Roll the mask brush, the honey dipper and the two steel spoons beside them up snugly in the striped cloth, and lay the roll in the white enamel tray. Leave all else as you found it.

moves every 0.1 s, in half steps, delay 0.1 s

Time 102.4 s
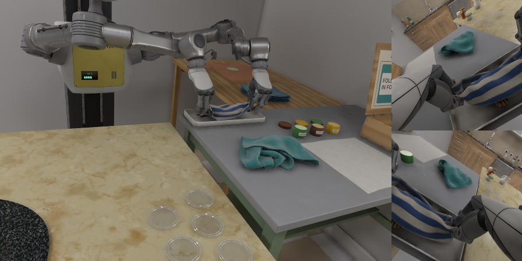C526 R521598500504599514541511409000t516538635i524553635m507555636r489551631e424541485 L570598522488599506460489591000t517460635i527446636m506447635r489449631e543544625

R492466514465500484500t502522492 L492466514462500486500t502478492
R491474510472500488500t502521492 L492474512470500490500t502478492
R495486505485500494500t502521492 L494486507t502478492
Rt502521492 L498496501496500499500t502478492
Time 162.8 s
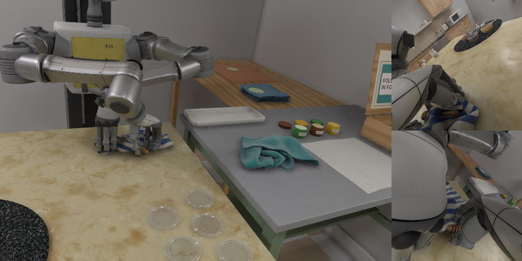C526 R476617447500600500549500587031t515527634i525574635m506574635r489575631e386563453 L447618443503599484481516597000t519450633i527444636m506447633r489448632e514562526

Rt501505500i500495500m500495500 Lt501486494
Rt501504500i500495500m500495500r500495500 Lt501486494
Rt500499500i500495500m500495500r500495500 Lt501486494
Ri500495500m500500499 Lt501486494
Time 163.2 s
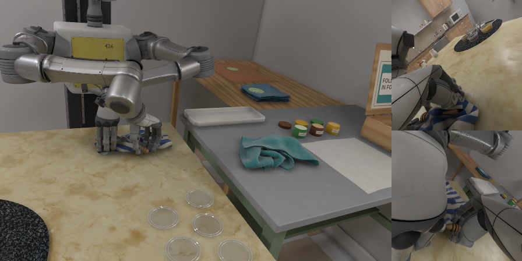C526 R476617447500600500549500587022t515532634i525570635m506570636r489570631e386563453 L447618443503599484481516597000t519450633i527444636m506447633r489448632e514562526

Ri500494500r500495500 Lt501486494
Ri500494500r500495500 Lt501486494
Rt501511498i499495498m500496500 Lt501486494
Rt502520495i498491496m500493499 Lt501486494
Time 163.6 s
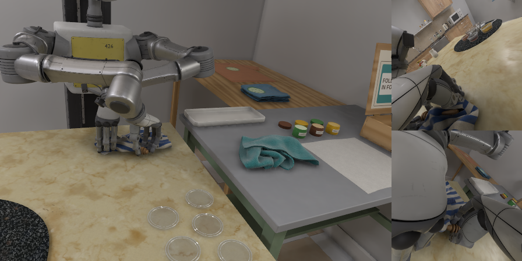C526 R476617447500600500549500587021t515530634i525564636m506569635r489563631e386563453 L447618443503599484481516597000t519450633i527444636m506447633r489448632e514562526

Rt502517496r500499500 Lt501486494
Rt502519494i498489496m500493498r500498500 Lt501486494
Rt502522492i498487495m500492497 Lt501486494
Rt502524492i498486495 Lt501486494
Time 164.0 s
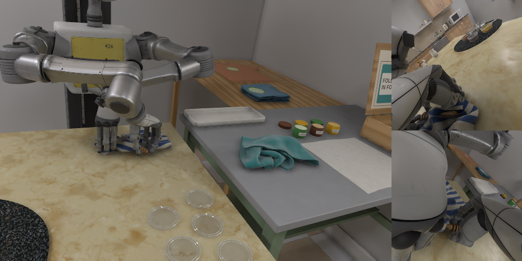C526 R476617447500600500549500587017t516533634i525564635m506568636r489561631e386563453 L447618443503599484481516597000t519450633i527444636m506447633r489448632e514562526

Rt502523492 Lt501486494
Rt502523492 Lt501486494
Rt502523492m500491497 Lt501486494
Rt502523492 Lt501486494
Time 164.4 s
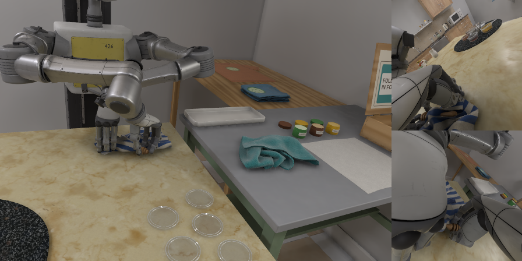C526 R476617447500600500549500587016t516534634i525564636m506568636r489559631e386563453 L447618443503599484481516597000t519450633i527444636m506447633r489448632e514562526

Rt502523492 Lt501486494
Rt502523492 L499506502t501486494
Rt502523492r500499500 L499510502t501486494
Rt502523492 L500510500t501486494
Rt502523492 L500512500t501486494
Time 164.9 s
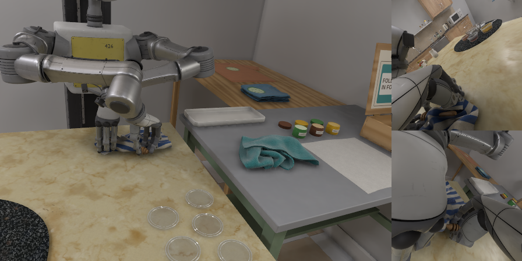C526 R476617447500600500549500587016t516534634i525564636m507568636r489559631e386563453 L447618443503599484481516597000t519450633i527444636m506447633r489448632e514562526

Rt502523492 Lt501487494
Rt502523492 Lt501487495
Rt502523492 Lt501487495
Rt502523492 Lt501487495
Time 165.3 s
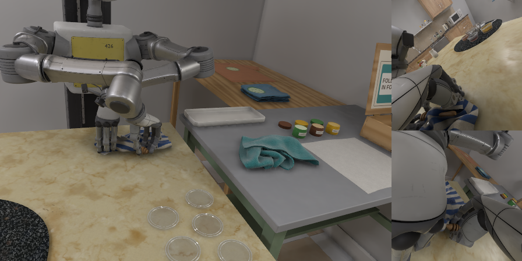C526 R476617447500600500549500587016t516534634i525564636m507568636r489558631e386563453 L447618443503599484481516597000t519449633i528444636m506447633r489449631e514562526

Rt502523492 Lt501487495
Rt502523492 L500512500t501487494
R499498502t502523492 Lt501488494
R502492501t502523492 Lt501488494
R504488499t502523492 Lt501488495
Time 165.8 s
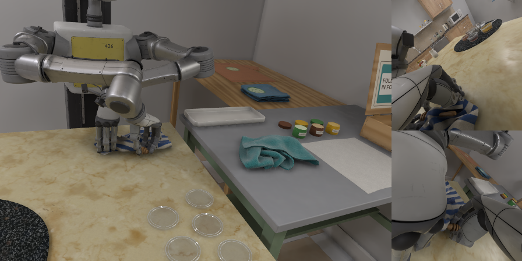C526 R476617447500600500549500587016t516534634i525564636m507568636r489558631e386563453 L447618443503599484481516597000t519449633i528444636m506447633r489449631e514562526

R506486500t502523492 Lt501487495
R510488501t502523492 Lt501487495
R512492501t502523492 Lt501487495
R515496500t502523492 Lt501487495
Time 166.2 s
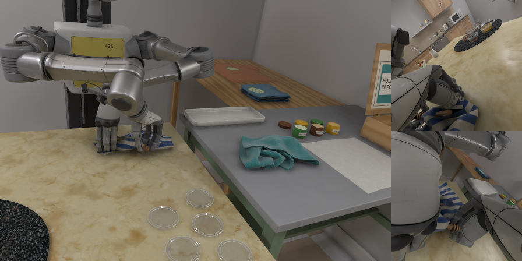C526 R477614447500600500549500587016t516534634i525564636m507568636r489558631e388562454 L447618443503599484481516597000t519449633i528445636m506447633r489449631e514562526

R515496498t502523492 Lt501488495
R513496499t502523492 Lt501488494
Rt502523492 Lt501488494
R502498501t502523492 Lt501488495
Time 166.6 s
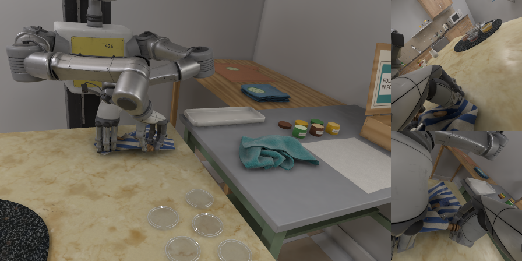C526 R480614446500600500549500587016t516534634i525564636m507568636r489558631e392562456 L447618443503599484481516597000t519448633i528444636m506447633r489449631e514562526

Rt502523492 Lt501487495
Rt502523492 Lt501488495
Rt502523492 Lt501488495
Rt502523492 Lt501488495
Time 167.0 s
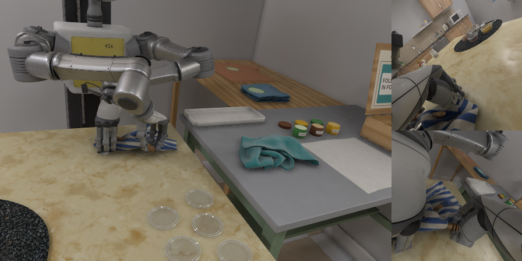C526 R481614446500600500549500587016t516534634i525564636m507568636r489558631e392562456 L447618443503599484481516597000t519448632i528444636m506448633r489448632e514562526

Rt502523492 Lt501488495
Rt502523492 Lt501488495
Rt502523492 Lt501488495
Rt502523492 Lt501488495
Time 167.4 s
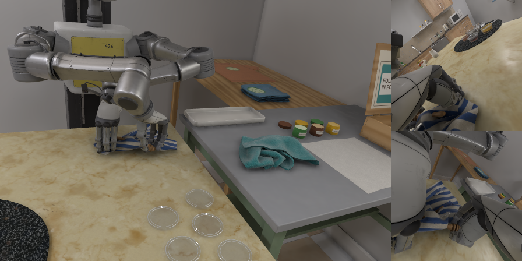C526 R481614446500600500549500587016t516534634i525564636m507568636r489558631e392562456 L447618443503599484481517597000t519448632i528444636m506448633r489448632e514562526

Rt502523492 Lt501488495
Rt502523492 Lt501488495
Rt502523492 Lt501488495
Rt502523492 Lt501488495
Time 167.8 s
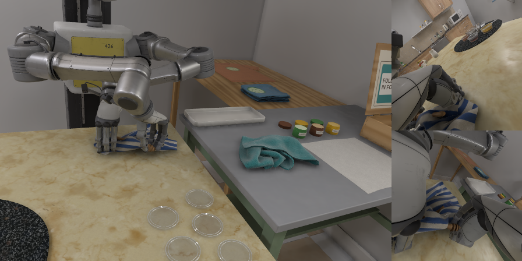C526 R481614446500600500549500587016t516534634i525564636m507568636r489558631e392562456 L447618443503599484481517597000t519448632i528444636m506448633r489448632e514562527

Rt502523492 Lt501488495
Rt502523492 Lt501488495
Rt502523492 Lt501488495
Rt502523492 Lt501488495
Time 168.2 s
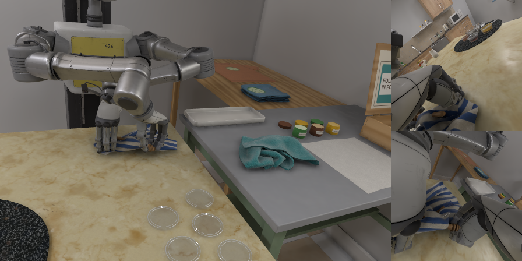C526 R481614446500600500549500587016t516534634i525564636m507568636r489558631e392562456 L447618443503599484481517597000t519448632i528444636m506448633r489448632e514562527

Rt502523492 Lt501488495
Rt502523492 Lt501488495
Rt502523492 Lt501488495
Rt502523492 Lt501488495
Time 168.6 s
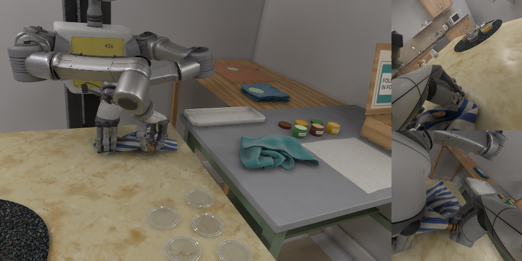C526 R481614446500600500549500587016t516534634i525564636m507568636r489558631e392562456 L447618443503599484481517597000t519448632i528444636m506448633r489448632e514562527

Rt502523492 Lt501488495
Rt502523492 Lt501488495
Rt502523492 Lt501488495
Rt502523492 Lt501488495
R504498501t502523492 Lt501488495
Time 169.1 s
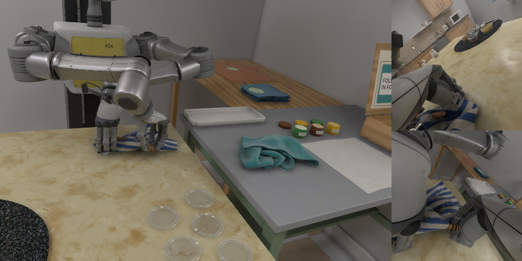C526 R481614446500600500549500587016t516534634i525564636m507568636r489558631e392562456 L447618443503599484481517597000t519448632i528444636m506448633r489448632e514562527

R510498501t502523492 Lt501488495
R513496499t502523492 Lt501488495
R512496501t502523492 Lt501488495
R512496501t502523492 Lt501488495
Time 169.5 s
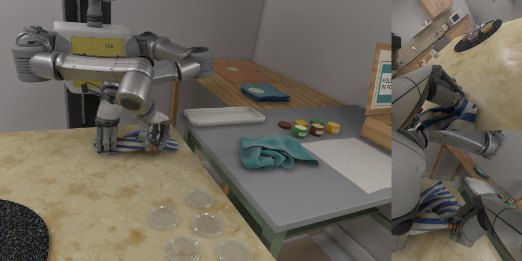C526 R483613446500600500549500587016t516534634i525564636m507568636r489558631e394562457 L447618443503599484481517597000t519448632i528444636m506448633r489448632e514562527

R514498502t503525491i498485494 Lt501488495
R514496502t503528489i497483494m499490496 Lt501488495
R512496501t504531488i497482493m499489496 Lt501488495
Rt503528490i497483494 Lt501488495
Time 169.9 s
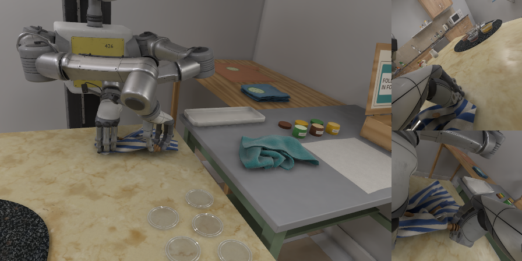C526 R485613446500600500549500587016t516534634i526564636m506568636r489558631e398562459 L447618443503599484481516597000t519448632i528444636m506448633r489448632e514562527

Rt503531488i497481493 Lt501488495
Rt504532486i496481492m500489495 Lt501488495
Rt504532486 Lt501488495
R502498501t504532486 Lt501488495
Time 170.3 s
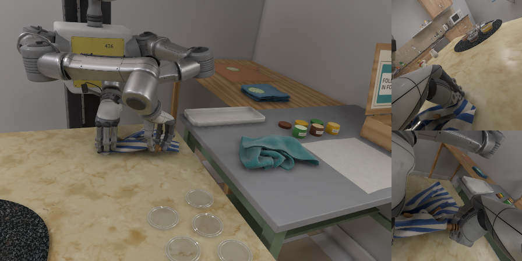C526 R486613446500600500549500587015t516534634i525564636m506567636r489558631e399562460 L447618443503599484481516597000t519448632i528444636m506448633r489448632e514562527

R506498502500502500500t504532487 Lt501488495
R510498503500504500500t503532487 Lt501488495
R510500501t502524491i498484493m500490496 Lt501488495
R510498501500504500500t502522492i498485494m500491497 Lt501488495
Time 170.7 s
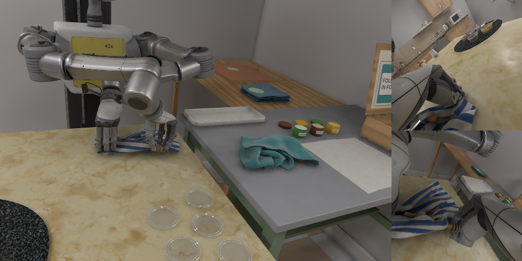C526 R487613446500600500550500586015t516534634i525564636m506567636r489558631e400561460 L447618443503599484481517597000t519448632i528444636m506448633r489448632e514562527

R510498501500504500500t502524492i497484494 Lt501488495
R510498501500504500500t503528489i497483493m500490496 Lt501488495
R512498501500504500500t503531488i497482493m500489496 Lt501488495
R512496501498504499500t504533487i497481492 Lt501488495
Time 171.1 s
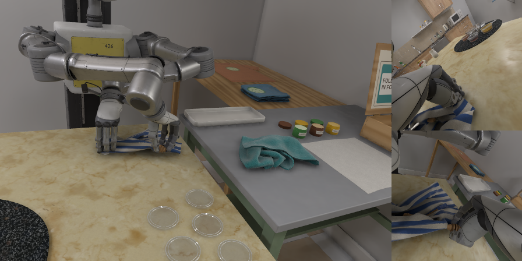C526 R489613446500600500553500585016t516534634i525564636m506567636r489558631e403562462 L447618443503599484481517597000t519448633i528444636m506448633r489448632e514562527

R510496501498504499500t503530489i496482493r500499500 Lt501488495
R508498500500504500500t502524492i497485495m500490497 Lt501488495
R506498502t503524492 Lt501488495
Rt503528490i497483494m500488496 Lt501488495
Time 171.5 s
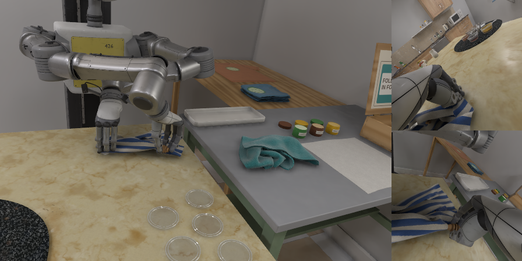C526 R492613446500600500555500583016t516534634i526563636m507567636r489558631e405561463 L447618443503599484481517597000t519448633i528444636m506448633r489448632e514562527

Rt504532488i496481493m499487495r500499500 Lt501488495
Rt504535485i495480491m499486494 Lt501488495
Rt504536485r500499500 Lt501488495
Rt504536485i496479491 Lt501488495
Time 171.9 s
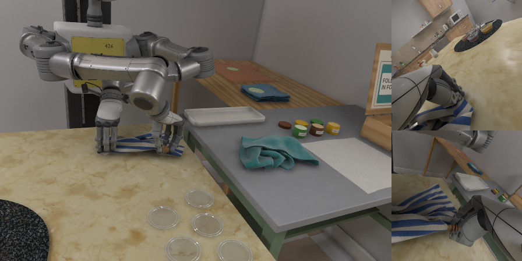C526 R492612446500600500555500583015t516533635i525563636m506566636r489557631e406561464 L447618443503599484481517597000t519448633i528444636m506448633r489448632e514562527

Rt504536485 Lt501488495
Rt504536485 Lt501488495
Rt504536485r500499500 Lt501488495
Rt504536485 Lt501488495
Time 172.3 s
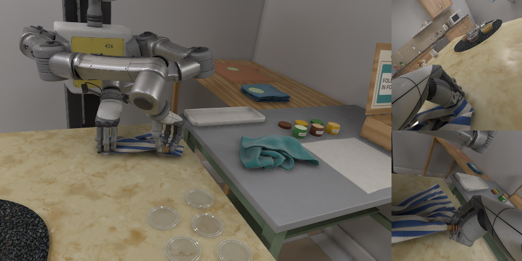C526 R492612446500600500555500583015t516533635i528562636m507566636r489556631e406561464 L447618443503599484481517597000t519448633i528444636m506448633r489448632e514562527

Rt504536485 Lt501488495
Rt504537485 Lt501488495
Rt505537485 Lt501488495
Rt505537485 Lt501488495
Rt505537485 Lt501488495
Rt505537485m499486495 Lt501488495
Rt505537485 Lt501488495
Rt505537485 Lt501488495
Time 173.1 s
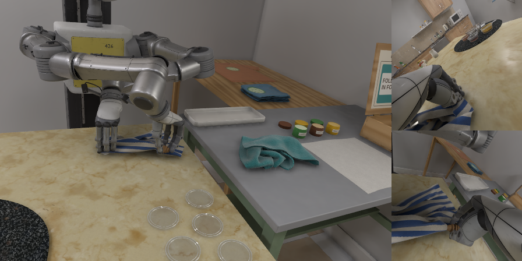C526 R492612446500600500555500583015t516533635i528562636m506566637r489555631e406561464 L447618443503599484481517597000t519448633i528444636m506448633r489448632e514562527

Rt505537485r500499500 Lt501488495
Rt505537485 Lt501488495
Rt505537485 Lt501488495
Rt505537485 Lt501488495
Rt505537485 Lt501488495
Rt505537485 Lt501488495
Rt505537485 Lt501488495
Rt505537485 Lt501488495
Rt505537485 Lt501488495
Rt505537485 Lt501488495
Rt505537485 L499512502t501488495
R496498505t505537485 L499512504t501488495 B501500500
R495498509t505537485e496496499 L496512507t501488495 B503500500
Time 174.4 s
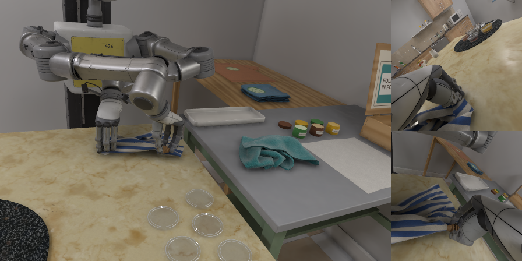C526 R492612446500600500555500583015t516533635i528562636m506566637r489555631e406561464 L447618443503599484481517597000t519448633i528444636m506448633r489448632e514562527

R493500511t505537485e491496495 L493512511t501489495 B505500500
R491500512t505537485 L492512514t501489495 B507500500
R489500516t505537485 L489512518t501489495 B509500500
R488498520t505537485 L488512522t501489495 B511500500
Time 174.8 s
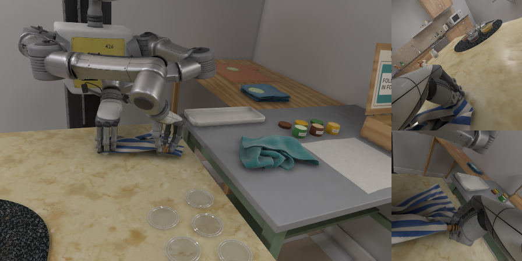C526 R492613446500600500555500583015t516533635i528562636m506566637r489555631e404560460 L447618443503599484481517597000t519448632i528444636m506448633r489448632e515562525

R487498523t505537485m500485494 L487512523t501489495 B513500500
R485498525t505537485 L485512525t501489495 B514500500
R484498527t505537485 L484512527t501489495 B515500500
R484498529t505537484i494479491 L484512529t501488495 B515500500
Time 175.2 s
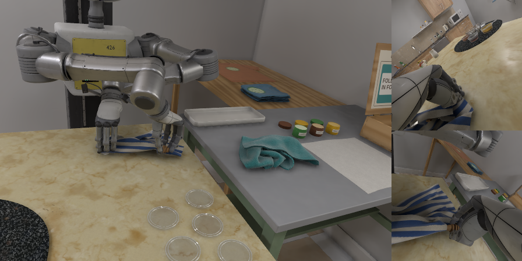C526 R492612446500600500555500583015t516533635i528562636m507566637r489555631e400560453 L447618443503599484481517597000t519448632i528444636m506448633r489449632e518563521

R484500529t505537484e478494490 L483512531t501488495 B516500500
R481500530t505537484 L483512531t501488495 B517500500
R481498530t505538485i492481492 L481512532t501488495e497500497 B517500500
R484498529t505538484 L483512531t501488495 B517500500
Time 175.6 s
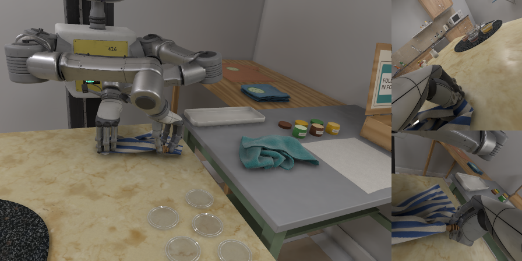C526 R492612446500600500555500583014t516533635i531560636m508566637r489555631e397559444 L447618443503599483481517597000t519448632i528444636m506448633r489449632e521563515

R484498529t504534487i492483493m498486494r500499500 L483512531t501488495 B516500500
R484496527t503529490i493484494m499487495e483490493 L484512529t501489495 B516500500
R485500525t503529490 L484512527t501488495 B515500500
R485500523t503529490 L487512525t501489495 B514500500
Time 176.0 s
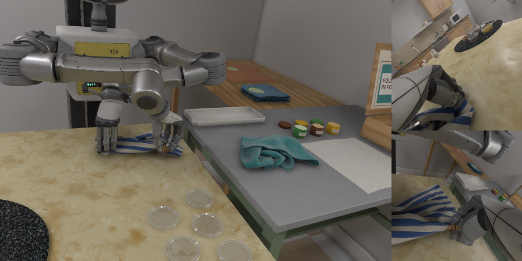C526 R492612446500600500555500583015t516533635i527562637m507566637r489554631e396558436 L447618443503599483481517597000t519448632i528444636m506448633r489449632e524562508

R486502521t503529490 L488512522t501488495 B512500500
R489498518t503529490 L491512518t501488495 B510500500
R491498516t503529490 L491512516t501488495i494514495 B508500500
R492500512t504529490 L494512513t501488495 B507500500
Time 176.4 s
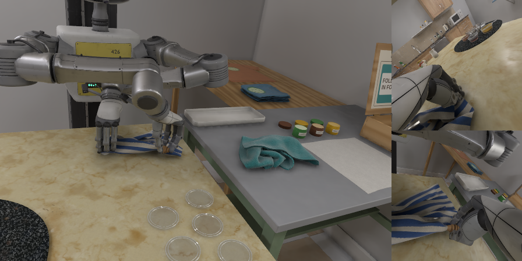C526 R492612446500600500555500583015t516533635i526562637m507566637r489554631e395557431 L447618443503599484481517597000t519448632i528444636m506448633r489449631e525562503

R493500509t504529490 L495512509t501488495 B505500500
Rt504529490 Lt501488495i494516494
Rt504529490 Lt501488495
Rt504529490 L499514502t501488495
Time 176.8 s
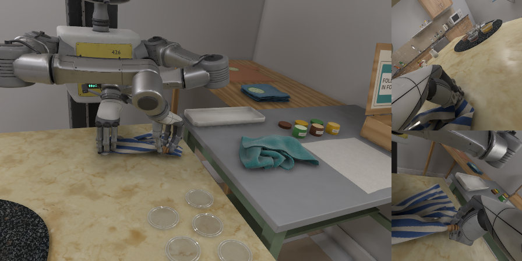C526 R492613446500600500555500583015t516533635i526562637m507566637r489554631e395557428 L447618443503599484481516597000t519448633i526442637m506448633r489449631e526563501

Rt504529490 Lt501488495m500501500
Rt504529490 Lt501488494
Rt504529490 Lt501488495
R499498502t504529490 Lt501488495
Rt504529490 Lt501488495
Rt504529490 Lt501488495
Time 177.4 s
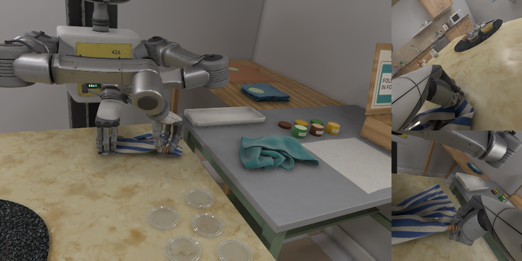C526 R492612446500600500555500583015t516533635i526562637m507566637r489554631e395557429 L447618443503599484481517597000t519448632i526442637m506448633r489449631e526563501

Rt504529490 Lt501488495
Rt504529490 Lt501488495
Rt504529490 Lt501488495
R504498499t504529490 Lt501488495
R511500499500502500500t504529490 Lt501488495
R515500498t504529490 Lt501488495
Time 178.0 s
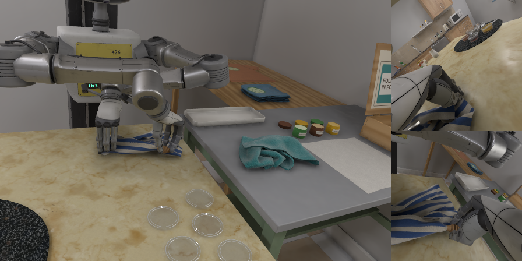C526 R493612446500600500555500583015t516533635i526562637m507566637r489554631e395557429 L447618443503599484481517597000t519448633i526442637m506448633r489449631e526563501

R515500498500502500500t504530490 Lt501488495
R515498498500502500500t504530490 Lt501488495
R515498498t504531489i496482493 Lt501488495
R516498496500502500500t504535487i496480492m499486494 Lt501488494
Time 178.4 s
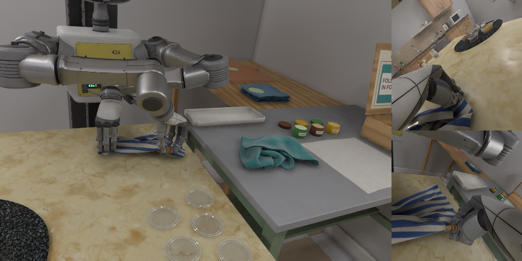C526 R496612445500600500557500582015t515533636i526562637m507566637r489554631e398557430 L447618443503599484481517597000t519448633i526442637m506448633r489449631e526563501

R516498496t505538485i495479491m499485494 Lt501488494
R515498498500502500500t505537485 Lt501488495
R515498498t504532489i495482493m499487495 Lt501487495
R515498498498504499500t504535487i498480492m500486494 Lt501487495
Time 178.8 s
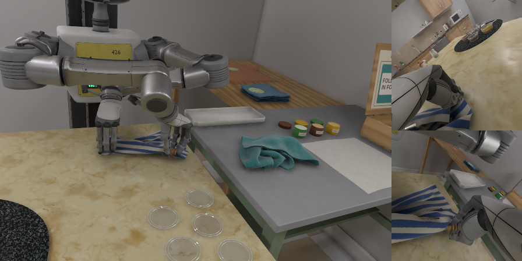C526 R499612444499600501558500582015t515532636i523562637m506565637r489554631e401558431 L447618443503599484481517597000t519449632i526442637m506448633r489449631e526563501

R518498497t505538484i498478490m500485493 Lt501487495
R518498497t505540483i496477490r500499500 Lt501487494
R515500498500502500500t505538485i496479491 Lt501487495
R509498498t504531489i494485494m499487495 Lt501488495
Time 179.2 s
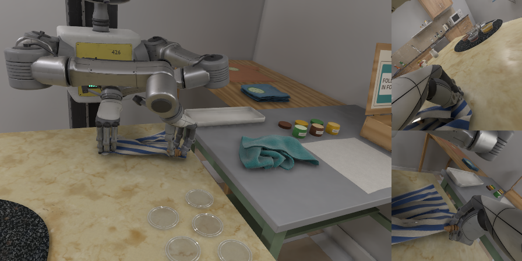C526 R502612443499600500559500581014t515532636i529560636m507565637r489553631e404558432 L447618443503599484481517597000t519448633i526442637m506448633r489449631e526563501

Rt504530489i491488495 Lt501488495
Rt504530489 Lt501488494
Rt504530489i493484494 Lt501488494
Rt504531489i493483493 Lt501488495
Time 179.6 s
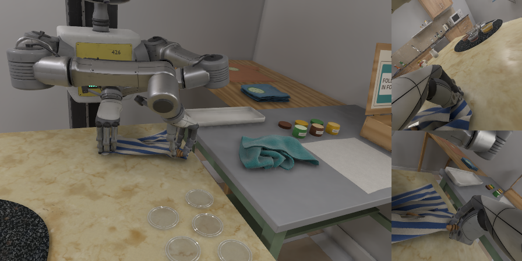C526 R503612443499600500560500580014t516534635i529561637m505567638r489553631e405558432 L447618443503599484481517597000t519448632i526442637m506448633r489449631e526563501

Rt504531488i493482493m501485493 Lt501487495
Rt504532488m501484493 Lt501487495
Rt504531488i496480492 Lt501487495
Rt504532488m500484493r500502502 Lt501487495
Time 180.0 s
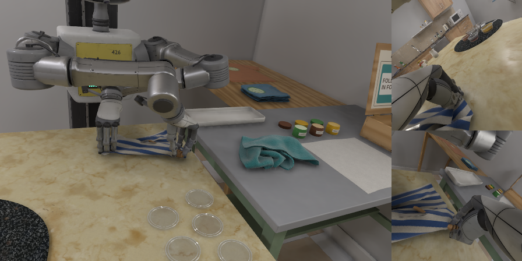C526 R503612443499600500560500580013t516535635i526562637m506567638r489550630e405558432 L447618443503599484481517597000t519448632i526442637m506448633r489449631e526563501

Rt504532488 Lt501487495
Rt504533487i493481492m500483493 Lt501488494
Rt504534486 Lt501488494
Rt504535486i494481492 Lt501488494
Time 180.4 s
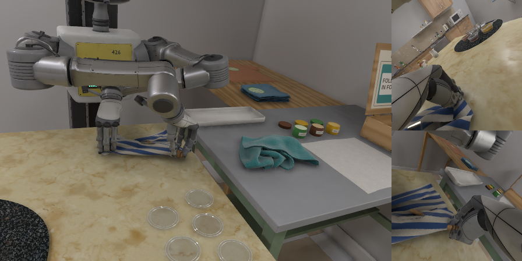C526 R503612443499600500560500580013t516535635i527560637m507567639r489550631e405558432 L447618443503599484481517597000t519448632i526442637m506448633r489449631e526563501

Rt504535486i495478491 Lt501487495
Rt504536485m499483492 Lt501487495
Rt505537485m498482492r500501500 Lt501487495
Rt505538484 Lt501487495
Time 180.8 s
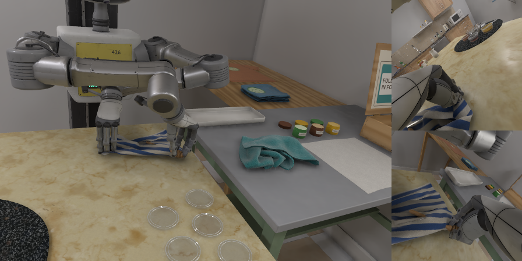C526 R503612443499600500560500580000t518545633i527552635m507560636r489551631e405558432 L447618443503599484481517597000t519448632i525442637m506448633r489449631e526563501

Rt502523489 Lt501487495
Rt502523488i493484492m500495498 Lt501488495
Rt502523488 Lt501488494
Rt502524488r500504500 Lt501488494
